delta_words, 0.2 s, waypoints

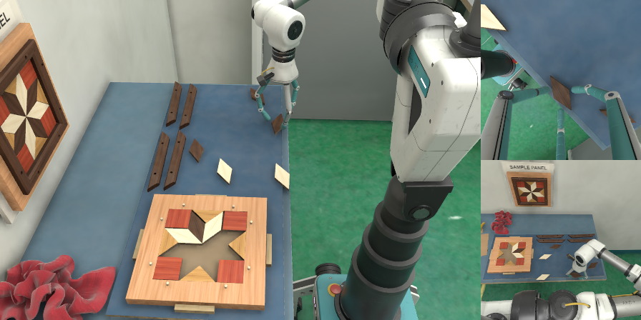R 98 767 960, 0 100 0, -26 0 96, 53, tips 0 -33 200, 28 16 200, -29 17 199. Base. Camera 799, -1 70 72, 100 2 0

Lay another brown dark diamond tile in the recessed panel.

R left 1 down 12 near 2 close 1t500501500i500500500m500500500 B500500500
